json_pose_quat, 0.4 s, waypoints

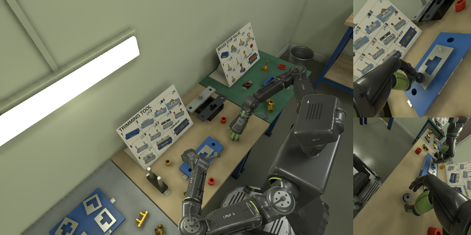R 323 -143 41, -1 -1 -100, 13 99 -1, 46, tips 15 16 124, 24 77 126, 6 78 125, -10 40 66, -21 39 60. L 452 151 57, 3 0 -100, -85 52 -2, 0, tips 19 -54 117, 25 -58 126, 8 -49 122, -10 -43 56, -22 -42 51. Base. Camera 167 585 1143, 39 -47 -79, -82 -58 -6
{"right": {"position": [0.323, -0.143, 0.041], "rotation": [0.007, -0.064, -0.998, 0.005], "gripper": 0.046, "thumb": [0.015, 0.016, 0.124], "index": [0.024, 0.077, 0.126], "middle": [0.006, 0.078, 0.125], "ring": [-0.010, 0.040, 0.066], "little": [-0.021, 0.039, 0.060]}, "left": {"position": [0.452, 0.151, 0.057], "rotation": [0.012, -0.489, 0.872, -0.004], "gripper": 0.000, "thumb": [0.019, -0.054, 0.117], "index": [0.025, -0.058, 0.126], "middle": [0.008, -0.049, 0.122], "ring": [-0.010, -0.043, 0.056], "little": [-0.022, -0.042, 0.051]}, "base": [0.000, 0.000, 0.000]}

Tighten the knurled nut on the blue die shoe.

{"right": {"position": [0.321, -0.145, 0.041], "rotation": [0.006, -0.065, -0.998, 0.004], "little": [-0.021, 0.038, 0.060]}, "left": {"position": [0.440, 0.144, 0.057], "rotation": [0.006, -0.486, 0.874, -0.003], "gripper": 0.051, "thumb": [0.015, -0.008, 0.122], "index": [0.025, -0.078, 0.126], "middle": [0.006, -0.076, 0.126], "ring": [-0.010, -0.040, 0.066], "little": [-0.021, -0.040, 0.058]}}
